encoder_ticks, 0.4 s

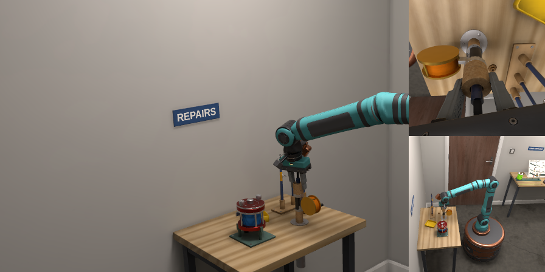R joints -20 -6 114 -13 72 90, 569 133 154, 8 -20 -98, 91 40 -1, 38. Base. Camera -817 1087 722, 91 -37 -20, -40 -92 -8
1820,1978,3342,1896,2869,3075,38,0,0,2048

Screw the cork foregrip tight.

1841,2021,3299,1957,2988,3684,34,0,0,2048
